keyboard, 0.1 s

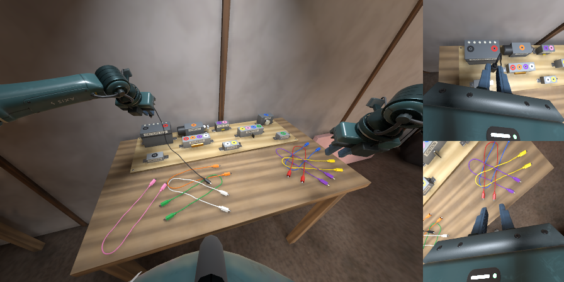R 383 296 321, 11 91 41, 97 0 -26, 26. L -253 260 520, 0 75 67, 100 0 0, 13. Base. Head 0 38. Camera 510, 0 62 79, 100 0 0

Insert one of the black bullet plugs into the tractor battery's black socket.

L> a14 f4 w18 x13
